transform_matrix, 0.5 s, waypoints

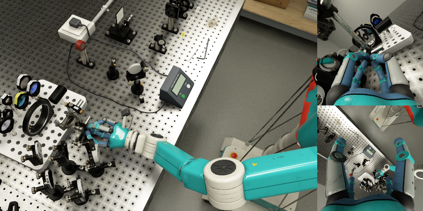R 420 -5 504, 0 0 -100, 0 100 0, 126, tips 0 -73 123, 72 0 123, 0 72 123, -72 0 123. L 719 417 94, 99 15 -4, 15 -98 9, 10, tips 0 9 120, 11 0 121, 0 -14 122, -12 0 122. Camera 385 696 963, 18 -46 -87, -90 -43 4
right matrix: -1.000 0.003 -0.001 0.420 0.003 1.000 0.002 -0.005 0.001 0.002 -1.000 0.504; gripper: 0.126; thumb: 0.000 -0.073 0.123; index: 0.072 0.000 0.123; middle: 0.000 0.072 0.123; ring: -0.072 0.000 0.123
left matrix: 0.029 0.154 0.988 0.719 0.099 -0.984 0.151 0.417 0.995 0.093 -0.044 0.094; gripper: 0.010; thumb: 0.000 0.009 0.120; index: 0.011 0.000 0.121; middle: 0.000 -0.014 0.122; ring: -0.012 0.000 0.122

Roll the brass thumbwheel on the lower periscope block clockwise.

right matrix: -1.000 0.003 0.000 0.419 0.003 1.000 0.001 -0.005 0.000 0.001 -1.000 0.504
left matrix: 0.145 0.070 0.987 0.719 -0.731 -0.665 0.155 0.419 0.667 -0.744 -0.046 0.094; gripper: 0.000; thumb: 0.000 0.001 0.116; index: -0.004 0.001 0.112; middle: 0.000 -0.001 0.115; ring: 0.003 0.001 0.113
